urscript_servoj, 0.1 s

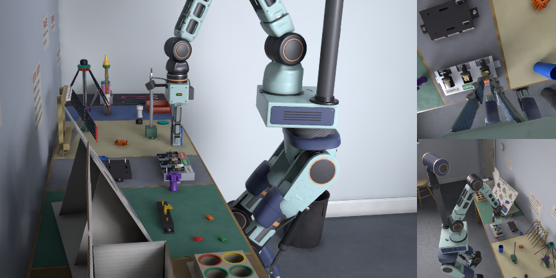R joints -19 27 3 128 -4 25 16, 377 135 821, 0 -1 -100, 16 -99 1, 16. Torso joints 323. Base. Camera 346 1745 1322, -4 -95 -30, -100 3 4
servoj([-0.3328, 0.4710, 0.0492, 2.2344, -0.0681, 0.4381, 0.2738])
rq_move(226)
set_torso([0.323])
set_base([0.000, 0.000, 0.0000])

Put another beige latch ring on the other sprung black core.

servoj([-0.3254, 0.4800, 0.0538, 2.2329, -0.0649, 0.4321, 0.2677])
rq_move(240)
